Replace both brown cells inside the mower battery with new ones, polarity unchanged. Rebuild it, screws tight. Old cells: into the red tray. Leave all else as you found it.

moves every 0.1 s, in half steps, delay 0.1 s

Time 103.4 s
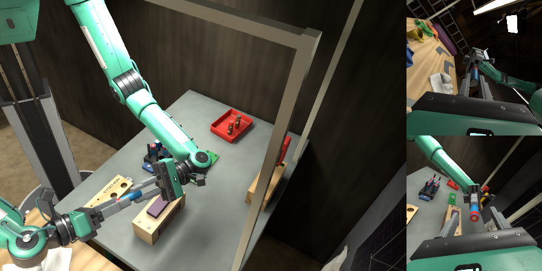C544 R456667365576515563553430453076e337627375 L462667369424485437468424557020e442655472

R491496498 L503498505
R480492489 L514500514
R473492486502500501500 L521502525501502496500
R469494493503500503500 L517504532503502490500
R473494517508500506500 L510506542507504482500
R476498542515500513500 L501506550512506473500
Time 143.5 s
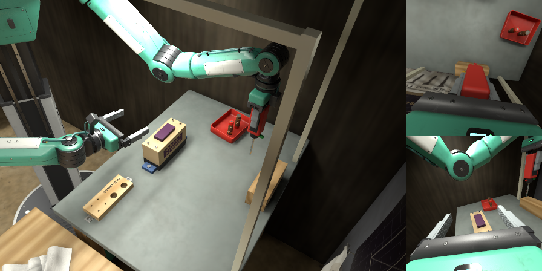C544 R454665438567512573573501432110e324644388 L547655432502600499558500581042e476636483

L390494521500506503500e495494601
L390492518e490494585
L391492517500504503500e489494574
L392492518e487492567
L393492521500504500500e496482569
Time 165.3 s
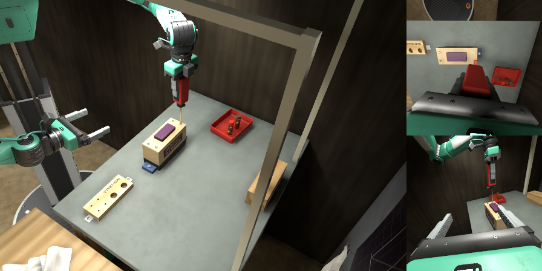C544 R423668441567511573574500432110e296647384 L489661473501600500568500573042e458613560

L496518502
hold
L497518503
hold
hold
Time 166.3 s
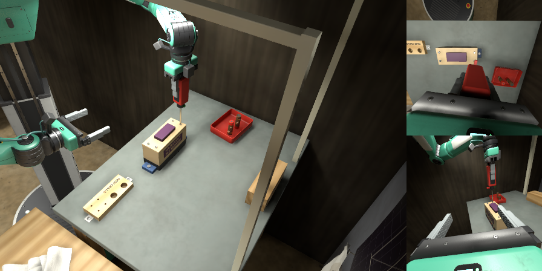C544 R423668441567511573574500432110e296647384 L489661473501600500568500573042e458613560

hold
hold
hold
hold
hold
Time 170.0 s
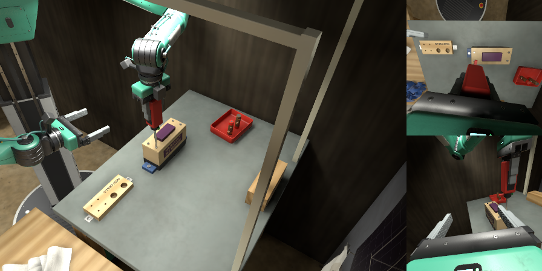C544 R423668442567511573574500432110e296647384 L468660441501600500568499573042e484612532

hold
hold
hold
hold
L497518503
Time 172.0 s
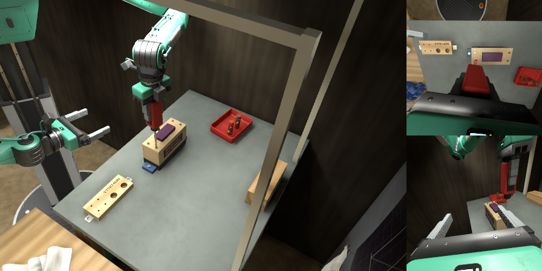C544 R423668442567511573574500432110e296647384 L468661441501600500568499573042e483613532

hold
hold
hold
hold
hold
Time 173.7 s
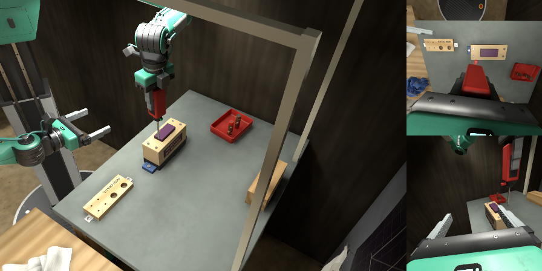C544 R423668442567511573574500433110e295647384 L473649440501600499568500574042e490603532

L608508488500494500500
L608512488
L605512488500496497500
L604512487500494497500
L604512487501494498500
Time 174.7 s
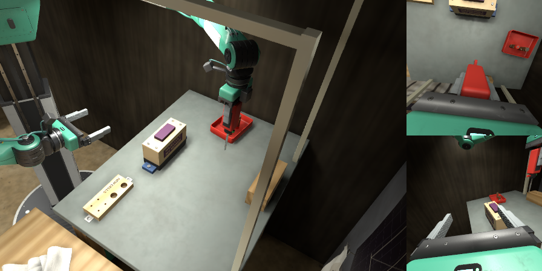C544 R423668441567511573574500432110e295647384 L532654433500600500560500580042e496601520

L605510485500496497500
L605510485500496497500
L602510486500494497500
L591510487
L574510488501496498500
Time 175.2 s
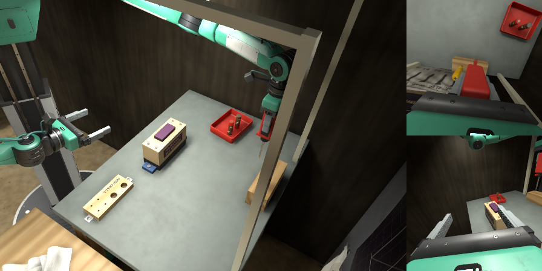C544 R423668441567511573574500432110e295647384 L562659429500600499556501583042e498605499

L543516494
L515520497
L500512500
hold
hold
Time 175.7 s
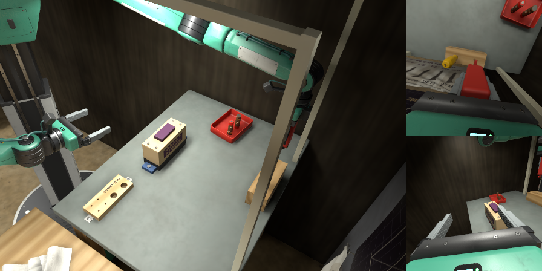C544 R423668441567511573574500432110e295647384 L573664428500600500554500584042e499605486

hold
L497506500498500499500
L497518503
L496526505
L497530503
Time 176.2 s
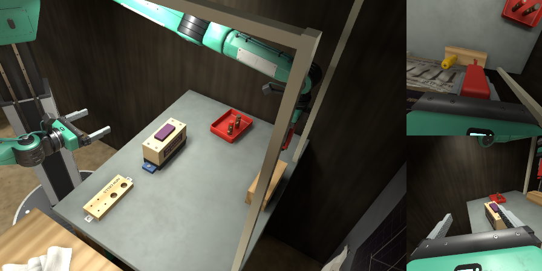C544 R423668441567511573574500432110e295647384 L573667428501600499554500584042e498606486

L496540502
L494548501
L496550502
L496548502
L496536502
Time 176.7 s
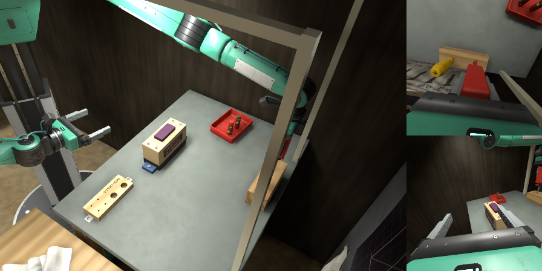C544 R423668441567511573574500432110e295647384 L573680428501600500554500584042e496609481

L494522501
L496506502
hold
L496496502
hold
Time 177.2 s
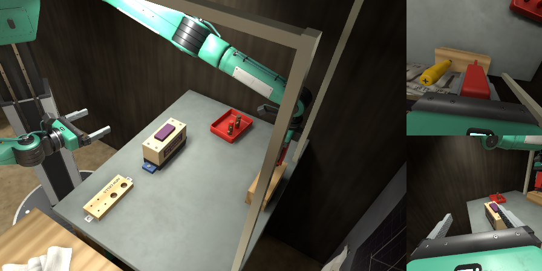C544 R423668441567511573574500432110e295647384 L573686428501600499554500584042e495610477

L496498502498500499528
hold
hold
hold
L496494502
L496482502
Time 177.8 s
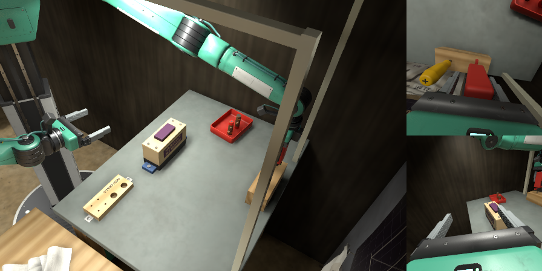C544 R423668441567511573574500432110e295647384 L573686428501600499554500584070e495611478

L496464502
L496438502
L495416503
L492410504
L485418503
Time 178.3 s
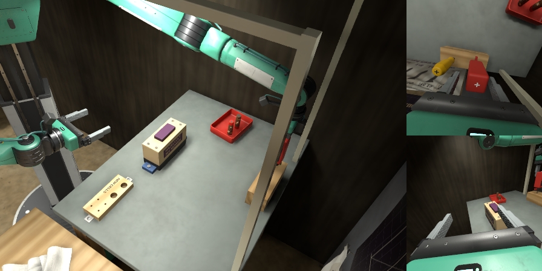C544 R423668442567511573574500433110e295647384 L573672428502600499554500584070e498607486

L462438508e506486546
L440456516
L442472517
L457484511
R497498500 L476494504
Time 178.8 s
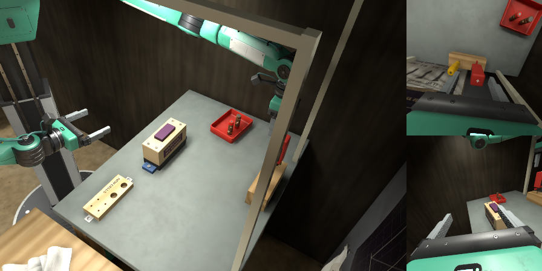C544 R423668442567511573574500433110e295647384 L564659430502600499554500584070e498605499

hold
L497498500502500501500
hold
hold
hold
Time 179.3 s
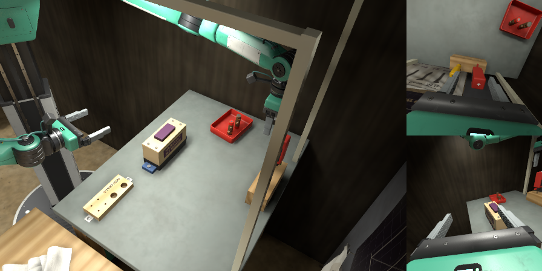C544 R423668441567511573574500432110e295647384 L561659431501600499554500584070e498605501

hold
hold
L499496502
hold
hold
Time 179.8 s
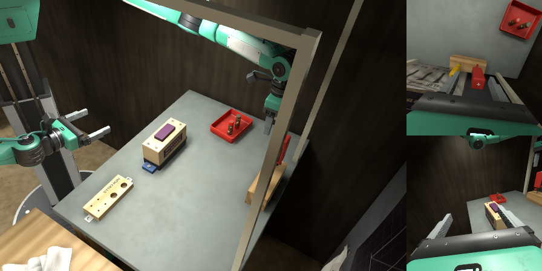C544 R423668441567511573574500432110e295647384 L561659431501600499554500584070e498605501

hold
hold
L496498502
hold
hold
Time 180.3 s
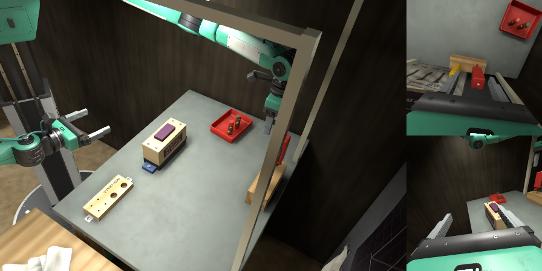C544 R423668441567511573574500432110e295647384 L561659431501600499554500584070e498605501

hold
hold
hold
hold
hold
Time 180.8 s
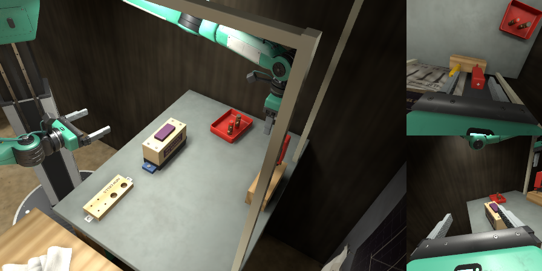C544 R423668441567511573574500432110e295647384 L561659431501600499554500584070e498605501

done
